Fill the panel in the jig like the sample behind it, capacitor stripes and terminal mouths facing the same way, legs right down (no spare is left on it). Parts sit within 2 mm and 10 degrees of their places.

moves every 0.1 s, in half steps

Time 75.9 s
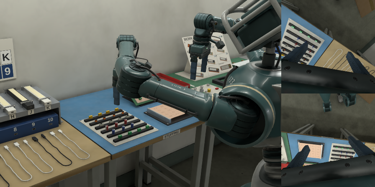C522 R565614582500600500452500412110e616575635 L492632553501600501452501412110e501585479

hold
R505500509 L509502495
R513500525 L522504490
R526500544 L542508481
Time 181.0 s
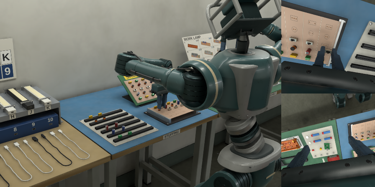C522 R619614672500600500424500435110e685593668 L534678638500600499424500435019e492604580

L511522507
L503514503
L500506500
hold
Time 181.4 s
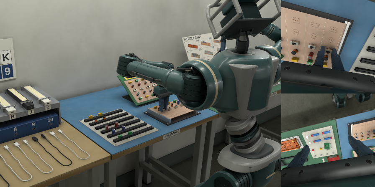C522 R619614672500600500424500435110e685593668 L536681639500600500424500435019e493606581

hold
hold
L500506500500500500494
L500510500
L500510500
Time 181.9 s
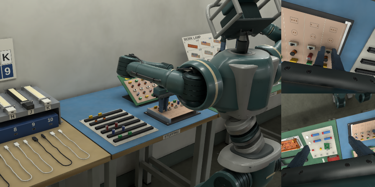C522 R619614672500600500424500435110e685593668 L536682639501600500424500435018e493607581

L500506500
hold
hold
L500500500500500500510
hold
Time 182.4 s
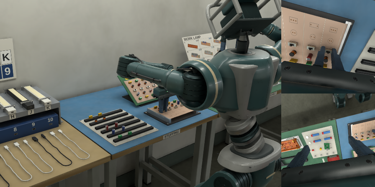C522 R619614672500600500424500435110e685593668 L536683639500600500424500435019e493607581

hold
hold
hold
hold
L500490500
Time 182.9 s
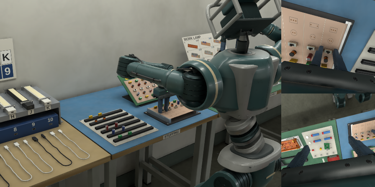C522 R619614672500600500424500435110e685593668 L536683639501600500424500435028e493607581

L500478500
L495472498
L485476494500500500494
L463484490
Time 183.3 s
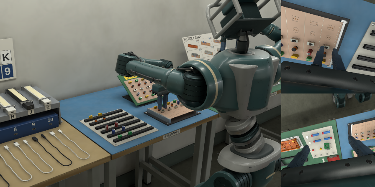C522 R619614672500600500424500435110e685593668 L533677638501600500424500435022e492604580

L440490485
L421494479
L407496475
L404498474
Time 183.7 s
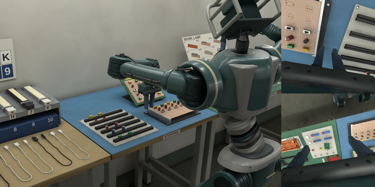C522 R619614672500600500424500435110e685593668 L515676634501600500424501435022e485604569

L404500474
L404502472
L404502472
L404500474
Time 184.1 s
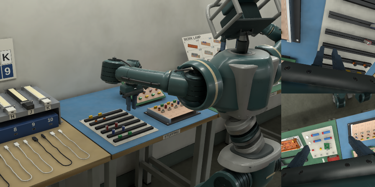C522 R619614672500600500424500435110e685593668 L493676627501600500424501435022e480604557

L405500476e489494462
L405502476
L407506475
L420514477
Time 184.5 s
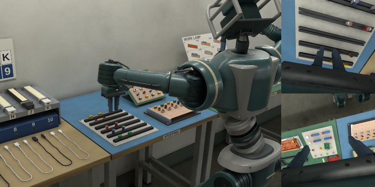C522 R619614672500600500424500435110e685594668 L473677622501600500424501435022e477605550

L439518483
L461518490
L480514496
L493508498
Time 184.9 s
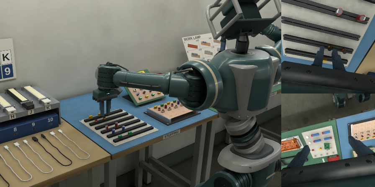C522 R619614672500600500424500435110e685594668 L465681620500600500424500435022e477607548

hold
hold
L497502499
L495504498
L497512497
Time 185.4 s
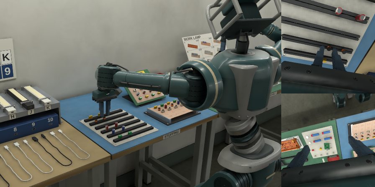C522 R619614672500600500424500435110e685594668 L464681619500600500424500435022e477607548

L499518498
L500520500
L501518502500500500497
L500512500
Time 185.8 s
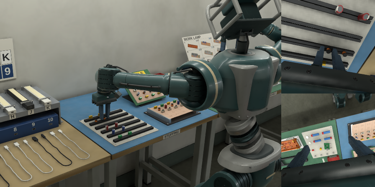C522 R619614672500600500424500435110e685594668 L464685619500600500424500435021e477609548

L500506500500500500497
L500502500500500500497
L500500500500500500497
L500500500500500500497
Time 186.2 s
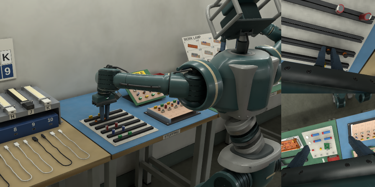C522 R619614672500600500424500435110e685594668 L464686619500600500424500435015e477610549

L500500500500500500497
L500500500500500500497
L500500500500500500497
hold
hold
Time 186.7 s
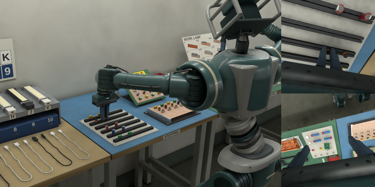C522 R619614672500600500424500435110e685594668 L464686619500600500424500435011e477610549

L500490500
L502478499
L507462502
L515454506
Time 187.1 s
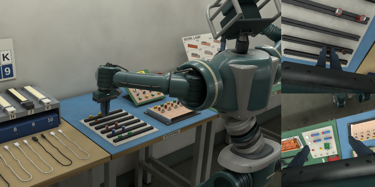C522 R619614672500600500424500435110e685594668 L465680619500600500424500435011e477608548

L534460514
L558474522
L580488530
L594496533e510486535
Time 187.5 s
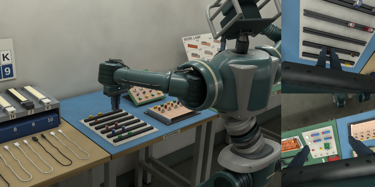C522 R619614672500600500424500435110e685594668 L480675625500600500424500435011e478605551

L599500536
L597500536
L596500534
L598500534
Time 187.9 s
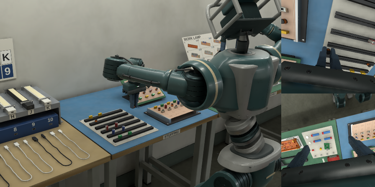C522 R619614672500600500424500435110e685593668 L502675633500600500424500435011e481603561

L599500536
L597500536
L597502536
L599500536
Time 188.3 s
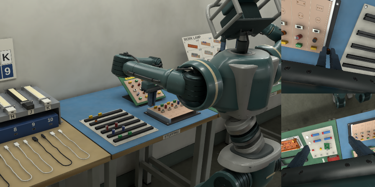C522 R619614672500600500424500435110e685593668 L524675641500600499424500435011e488604575

L599500536e546498560
L596500534e552494560
L596500534e556502557
L597500536e561504555
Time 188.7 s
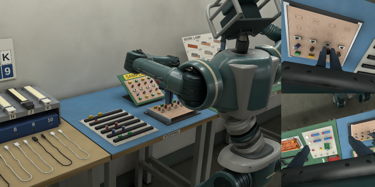C522 R619614672500600500424500435110e685593668 L545675649500600499424500435011e500604589

L599502536e567506553
L594506533
L575514527
L551520518
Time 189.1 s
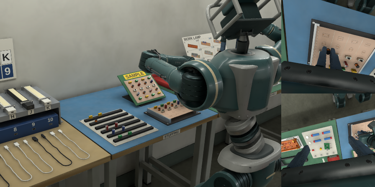C522 R619614672500600500424500435110e685593668 L564677656500600499424500435011e515606600

L527522510
L512522504
L503514501
L500506500
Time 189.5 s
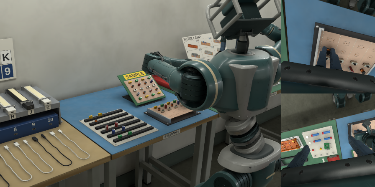C522 R619614672500600500424500435110e685593668 L566681657500600500424500435011e519609602

hold
hold
hold
L500506500500500500497
L500512500500500500497
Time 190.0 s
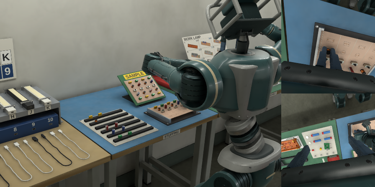C522 R619614672500600500424500435110e685593668 L566682656500600500424500435011e519609602

L500510500500500500504
L500506500
hold
hold
L500502500500500500510
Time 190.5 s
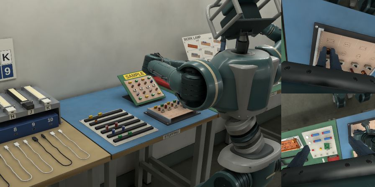C522 R619614672500600500424500435110e685593668 L566683656500600500424500435010e519610602

L500502500500500500509
hold
L500500500
hold
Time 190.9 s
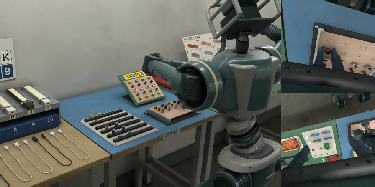C522 R619614672500600500424500435110e685593668 L566683656500600500424500435019e519610602

hold
L500488500
L499476498
L495472498
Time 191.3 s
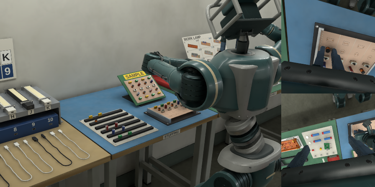C522 R619614672500600500424500435110e685593668 L566680656500600500424500435019e519609601

L487474492500500500503
L468482479
L448490465
L431494454
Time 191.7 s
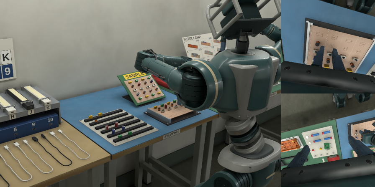C522 R619614672500600500424500435110e685593668 L558676650501600500424500435022e511605597

L421498449
L419500448
L416500446
L419500448
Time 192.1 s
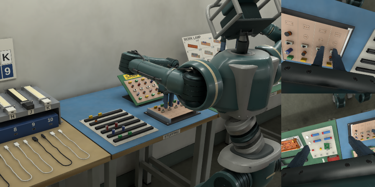C522 R619614672500600500424500435110e685594668 L539676638501600500424501435022e495604584

L419500448
L418500446
L418500446e458488426
Re503494497 L419500448
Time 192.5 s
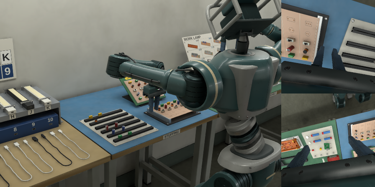C522 R619614672500600500424500435110e685594668 L521676627501600500424501435022e484602567

L419500448
L418500446
L420500445
L418500446
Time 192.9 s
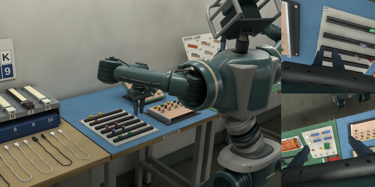C522 R619614672500600500424500435110e685593667 L503676614501600500424501435022e477602549

L418500446
L419500448
L420500447
L420504447
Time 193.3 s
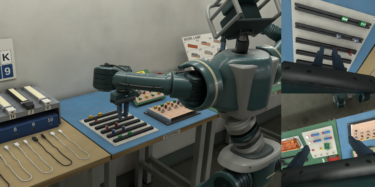C522 R619614672500600500424500435110e685593667 L485676602501600500424501435022e475603532

L420508447e503500440
L431514454
L448518465
L468518479
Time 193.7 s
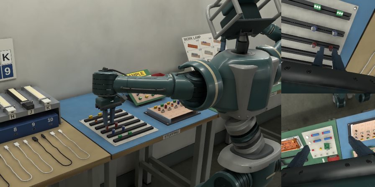C522 R619614672500600500424500435110e685593667 L471679593501600500424501435022e476604522

L482514489
L492508496
hold
hold
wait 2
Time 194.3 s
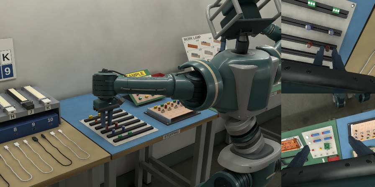C522 R619614672500600500424500435110e685593667 L470681592500600500424500435022e476605521

L503510501
L503520503
L503522501
L501518502500500500497
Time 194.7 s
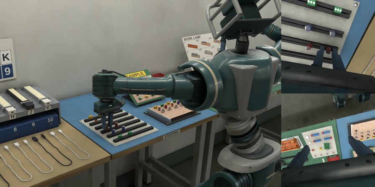C522 R619614672500600500424500435110e685593667 L470684592500600500424500435022e476606522

L500512500
L500506500500500500497
hold
L500500500500500500497
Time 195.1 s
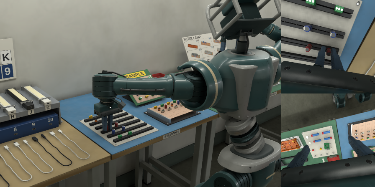C522 R619614672500600500424500435110e685593667 L470686593500600500424500435016e476606522

hold
L500500500500500500497
hold
L500500500500500500497
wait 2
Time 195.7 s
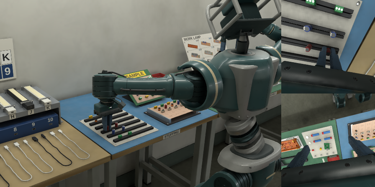C522 R619614672500600500424500435110e685593667 L470686593500600500424500435011e476606522

L500490500
L500478500
L505462502
L513454508
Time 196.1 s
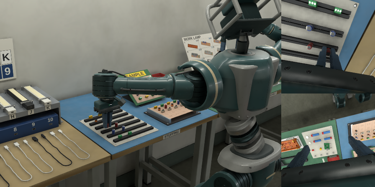C522 R619614672500600500424500435110e685593667 L471681593500600500424500435011e476605521

L532462521
L552474535e497484535
L571488545e497484546
L579496551
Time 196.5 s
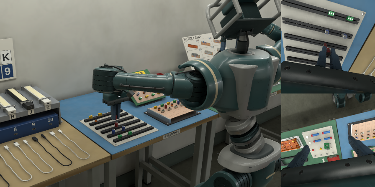C522 R619614672500600500424500435110e685593667 L482675600500600500424500435011e476602528

L581500552
L584500554
L584500554
L584500554
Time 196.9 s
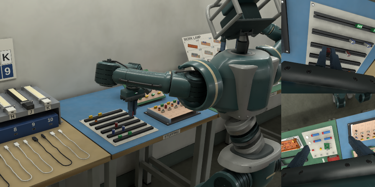C522 R619614672500600500424500435110e685593667 L500675612500600500424500435011e476601544

L584500554e520492582
L582500554e524494581
L582500554e527500578
L583500552
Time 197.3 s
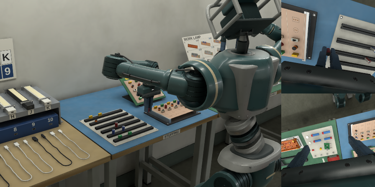C522 R619614672500600500424500435110e685593667 L519675624500600499424500435011e482601562

L584500554
L584500554
L584500554
L581500552
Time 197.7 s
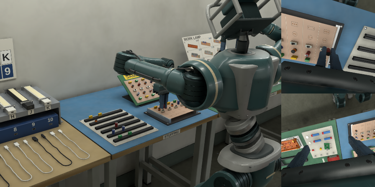C522 R619614672500600500424500435110e685593667 L537675636500600499424500435011e492602580

L581502552
L581506550
L565514541
L544520529
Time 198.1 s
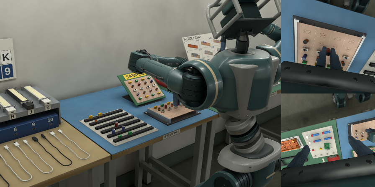C522 R619614672500600500424500435110e685593667 L554676647500600499424500435011e505605593

L524522515
L511522507
L501514504
L500506500
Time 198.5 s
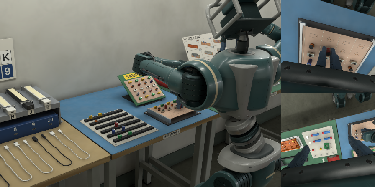C522 R619614672500600500424500435110e685593667 L558681649500600499424500435011e509608596

hold
hold
hold
L500506500500500500497
L501512502500500500497
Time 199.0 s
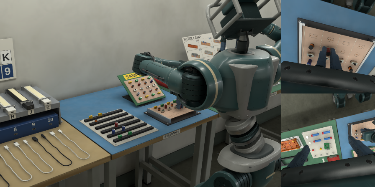C522 R619614672500600500424500435110e685593667 L558681649500600500424500435011e509608596

L503510501500500500497
L500506500500500500497
L500502500500500500497
L500502500500500500497
L500502500500500500497
L500502500500500500497
